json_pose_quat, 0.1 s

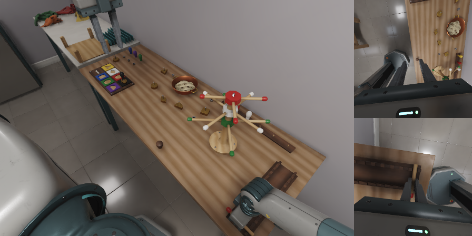R 373 -392 25, -1 0 -100, -95 32 0, 11. L 521 210 498, 0 0 -100, 95 -31 0, 44. Base. Camera 113 -325 803, 56 39 -74, 52 -85 -5
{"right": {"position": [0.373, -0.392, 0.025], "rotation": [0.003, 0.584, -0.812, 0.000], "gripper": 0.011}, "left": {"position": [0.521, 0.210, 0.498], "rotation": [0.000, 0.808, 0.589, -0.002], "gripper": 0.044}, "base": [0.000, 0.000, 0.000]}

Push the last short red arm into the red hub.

{"right": {"position": [0.372, -0.392, 0.034], "rotation": [0.003, 0.584, -0.812, 0.001], "gripper": 0.000}, "left": {"rotation": [0.001, 0.808, 0.589, -0.002]}}
